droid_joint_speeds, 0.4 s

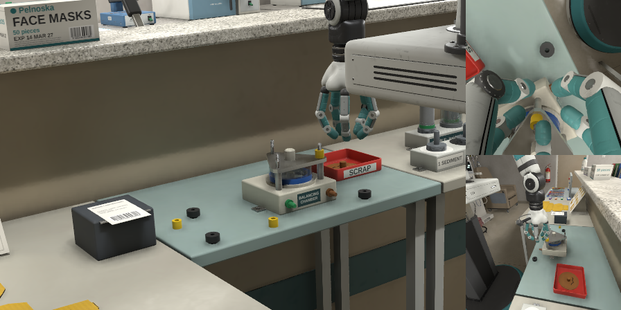R joints 11 36 122 1 22 -107, 482 -82 147, 0 1 -100, -9 100 1, 39, tips 0 -28 147, 26 -9 146, 16 22 146, -16 22 146, -27 -9 147. Torso joints 799. Base. Camera -678 972 532, 81 -53 -26, -56 -82 -6

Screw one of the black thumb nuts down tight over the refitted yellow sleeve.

[0.13, 0.35, -0.04, -0.04, -0.30, -1.30, 0.75, 0.000, 0.000, 0.000, 0.000, 0.000, 0.000, 0.000, 0.000, 0.000, 0.000, 0.000, 0.000, 0.000, 0.000, 0.000, 0.000, 0.000, 0.000, 0.000]
